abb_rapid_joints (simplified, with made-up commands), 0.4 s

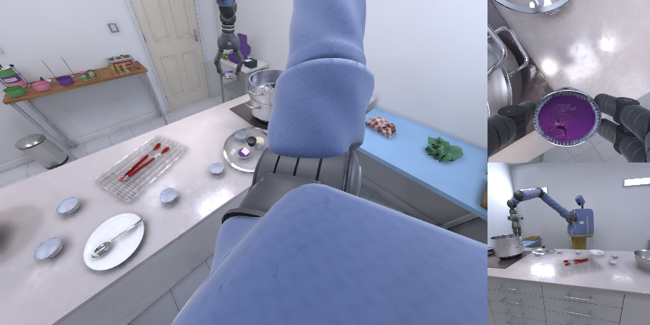R joints -18 131 -16 79 -54 44 65, 622 -907 322, 6 -1 -100, 85 52 5, 63, tips 0 -46 177, 15 37 178, -15 42 178. Torso joints 750. Base. Head -62 48. Camera 91 -80 664, 31 -59 -75, -88 -47 0
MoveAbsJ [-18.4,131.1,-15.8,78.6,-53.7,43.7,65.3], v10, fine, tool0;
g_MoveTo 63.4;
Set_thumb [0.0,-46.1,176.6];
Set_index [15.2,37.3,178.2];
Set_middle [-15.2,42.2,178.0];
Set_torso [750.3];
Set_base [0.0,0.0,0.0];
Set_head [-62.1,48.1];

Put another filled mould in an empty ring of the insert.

MoveAbsJ [-15.7,130.8,-26.5,73.2,-48.0,48.4,43.2], v300, fine, tool0;
g_MoveTo 48.6;
Set_thumb [0.0,-38.9,176.0];
Set_index [15.2,30.9,177.1];
Set_middle [-15.2,35.6,176.9];
Set_head [-62.0,48.1];
